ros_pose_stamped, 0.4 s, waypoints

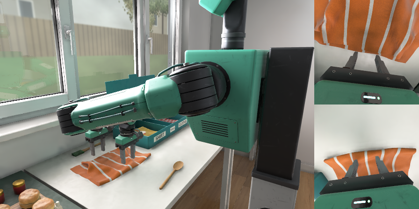R 478 70 54, 0 -1 -100, 0 100 -1, 54. L 686 76 37, 0 0 -100, 1 100 0, 55. Base. Camera -154 740 543, 55 -80 -24, -82 -57 0
right_pose: {position: {x: 0.4782, y: 0.0703, z: 0.0545}, orientation: {x: -0.002, y: -1.000, z: 0.003, w: 0.000}}
right_gripper: {position: 0.0544}
left_pose: {position: {x: 0.6856, y: 0.0761, z: 0.0371}, orientation: {x: -0.004, y: -1.000, z: 0.001, w: 0.000}}
left_gripper: {position: 0.0546}
base: {forward: 0.0000, left: 0.0000, turn_left: 0.000}

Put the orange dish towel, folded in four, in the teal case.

right_pose: {position: {x: 0.4772, y: 0.0725, z: 0.0192}, orientation: {x: -0.001, y: -1.000, z: 0.002, w: 0.000}}
left_pose: {position: {x: 0.6885, y: 0.0722, z: 0.0140}, orientation: {x: -0.045, y: -0.999, z: 0.002, w: -0.002}}
base: {forward: 0.0000, left: 0.0001, turn_left: 0.000}
